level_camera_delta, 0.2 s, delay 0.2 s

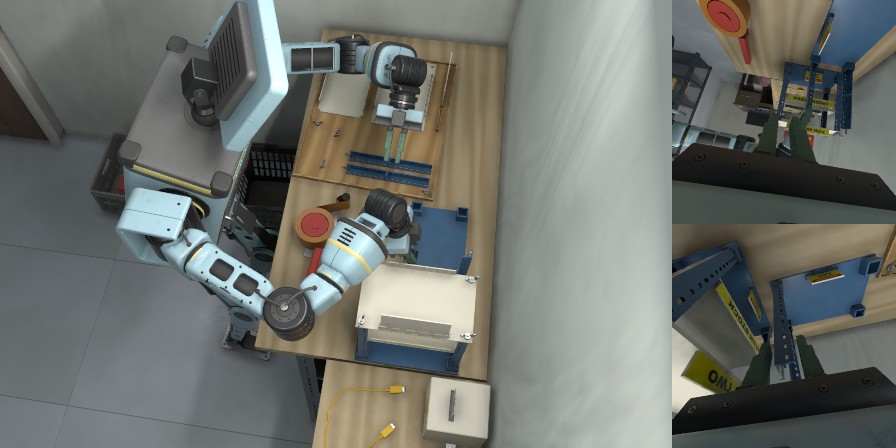R 149 1551 735, 34 94 -5, 15 0 99, 35. L 106 1476 952, -18 62 -77, 97 -1 -23, 17. Base. Camera 1778, -2 89 46, 100 2 0

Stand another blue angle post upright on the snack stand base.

R500498500500500500510 L500500500 B500500500
